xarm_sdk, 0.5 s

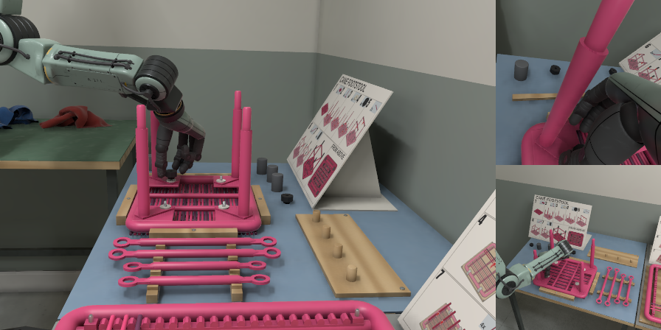R 471 106 59, -20 8 -98, 38 93 0, 40, tips 20 23 150, 31 82 150, 8 82 150, -13 49 80. Base. Camera 834 -946 372, -16 95 -27, 98 18 3
arm.set_servo_cartesian([471.3, 105.8, 59.2, -179.9, -12.2, 157.8])
arm.set_gripper_position(295)
arm.move_thumb(20.4, 22.8, 149.8)
arm.move_index(30.8, 81.6, 149.9)
arm.move_middle(8.0, 82.3, 150.2)
arm.move_ring(-13.3, 48.5, 79.7)
base.move(0.0, 0.0, 0.0)

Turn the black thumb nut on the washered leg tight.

arm.set_servo_cartesian([499.9, 117.1, 59.0, -179.9, -12.1, 157.7])
arm.set_gripper_position(198)
arm.move_thumb(18.7, 36.0, 147.2)
arm.move_index(30.8, 81.5, 149.9)
arm.move_middle(8.0, 82.4, 150.1)
arm.move_ring(-13.2, 48.5, 79.9)
base.move(0.1, 0.0, 0.0)
